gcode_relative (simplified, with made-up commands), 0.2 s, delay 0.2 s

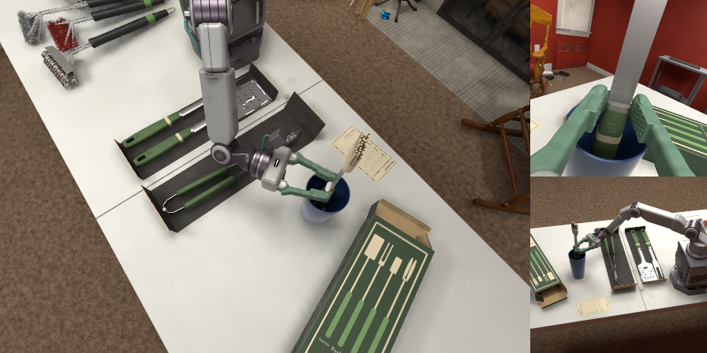R 601 -153 934, 85 53 2, 53 -85 1, 25. Camera 678 -379 1465, -28 25 -93, 60 80 3

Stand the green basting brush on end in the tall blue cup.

G91 G1 X-0.2 Y0.0 Z-3.6 A0.0 B0.0 C0.0 S0.0
